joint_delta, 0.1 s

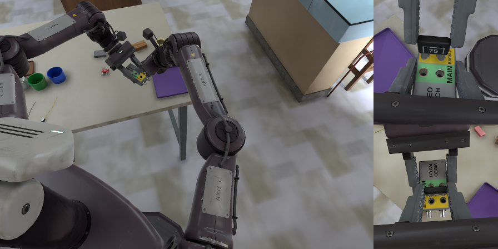R joints 90 -16 -79 37 -58 19 -124, 566 287 206, -1 73 -68, 100 1 0, 31. L joints 102 55 -112 65 -69 57 -164, 560 308 152, 0 -73 -69, -100 0 0, 50. Torso joints 677. Camera 109 -178 859, 44 25 -86, 52 -85 1

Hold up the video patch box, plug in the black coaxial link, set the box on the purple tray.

R510462485449509519498469 L500500500500500500500490
